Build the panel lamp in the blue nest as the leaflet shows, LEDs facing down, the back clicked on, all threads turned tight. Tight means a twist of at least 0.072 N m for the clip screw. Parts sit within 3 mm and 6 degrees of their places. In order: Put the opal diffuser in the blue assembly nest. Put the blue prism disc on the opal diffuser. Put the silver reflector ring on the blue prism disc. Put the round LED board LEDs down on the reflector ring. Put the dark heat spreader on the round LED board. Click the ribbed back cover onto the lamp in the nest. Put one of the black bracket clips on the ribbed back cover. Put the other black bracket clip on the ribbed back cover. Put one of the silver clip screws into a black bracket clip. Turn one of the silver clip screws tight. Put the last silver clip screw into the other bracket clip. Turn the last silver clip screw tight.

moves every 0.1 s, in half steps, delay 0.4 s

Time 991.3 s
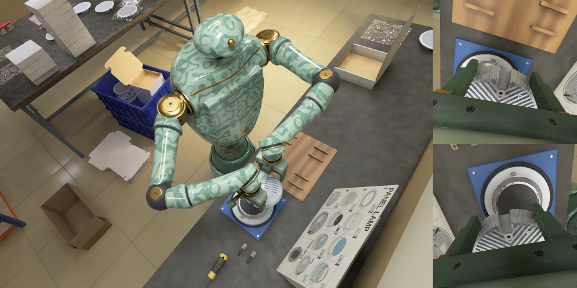C556 R495736332499600498420500560081e424683323 L517738362501600502580500440081e567666409

B500491486
B500492487
B501494490
B501496493
hold
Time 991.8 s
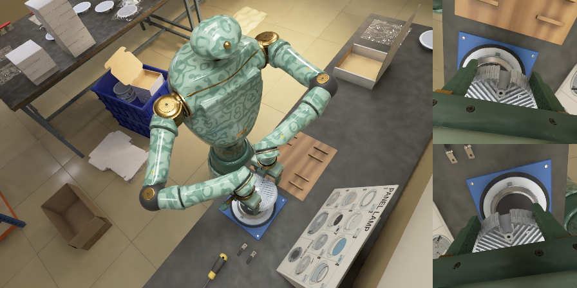C556 R488736329498600498423500564081e415683323 L510738358501600502578500437081e562666403

hold
hold
R507514516 L495510495
R508530518 L497528497
R508548520 L496546499
